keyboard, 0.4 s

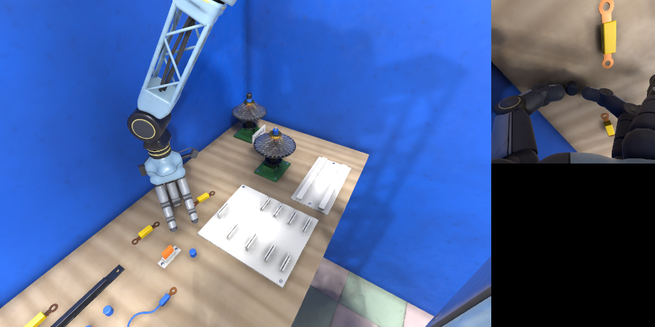R -235 590 522, 0 100 0, 44 0 -90, 26, tips 0 -25 158, 30 125 157, 0 24 160, -30 124 157. Camera 597, -1 66 75, 100 1 0

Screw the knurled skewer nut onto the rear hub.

> d1 r1 s1 x14 thumb 0 2 0 middle 0 -5 0
